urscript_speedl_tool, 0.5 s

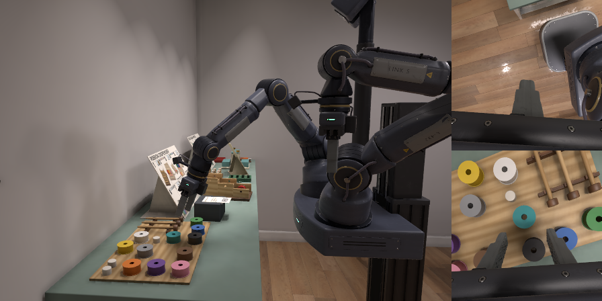R -141 326 974, -35 93 7, 32 5 95, 56. L 236 122 657, 0 100 0, 43 0 90, 0. Base. Camera 444, 0 13 99, 100 0 0

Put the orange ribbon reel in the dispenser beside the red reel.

speedl(in_tool([0.006, -0.281, 0.068, 0.25, 0.53, -0.58]), a=5) # right
rq_move(124) # right
speedl(in_tool([0.000, 0.000, 0.000, 0.00, 0.00, 0.00]), a=5) # left
rq_move(254) # left
set_base([0.000, 0.000, 0.000])
